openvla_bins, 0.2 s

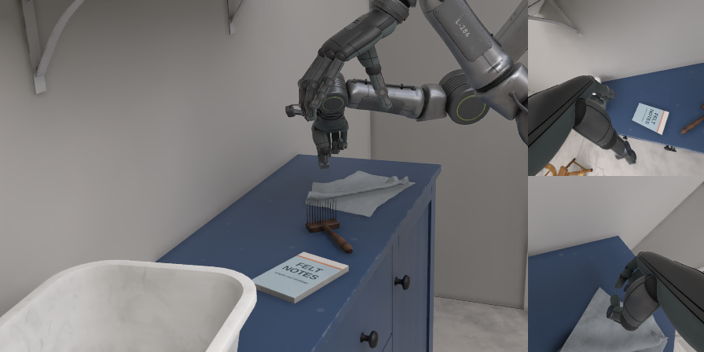R 150 -21 1827, 6 95 31, 1 -31 95, 6, tips 21 39 128, 21 73 130, 8 52 88, -12 48 79, -26 47 71. L 141 -119 1229, 6 95 31, 98 -11 14, 114, tips 18 13 147, 25 -124 148, 5 -124 149, -15 -125 145, -33 -123 122. Camera 608, -6 -95 -31

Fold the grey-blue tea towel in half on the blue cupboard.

131 141 134 129 130 130 25 128 124 128 128 132 128 128 128 128 128 128 128 128 128 128 128 128 128 128 128 128 255 128 128 128 128 128 128 128 128 128 128 128 128 128 128 128
